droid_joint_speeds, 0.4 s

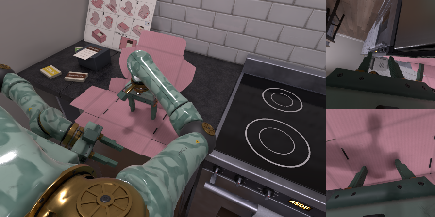R joints 73 14 -64 87 114 -136 116, 504 -51 15, 0 0 -100, 2 100 0, 80. L joints 72 32 -103 138 25 -51 66, 297 -71 19, 22 -83 -50, 97 26 1, 46. Torso joints 305. Base. Camera 33 -332 548, 67 29 -68, 42 -91 3

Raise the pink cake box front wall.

[-0.01, 0.01, 0.01, 0.01, -0.02, 0.01, -0.02, 0.27, -0.79, -0.06, 0.21, -0.25, -0.79, -0.26, 0.29, 0.58, 0.001, 0.000, 0.000, 0.000]
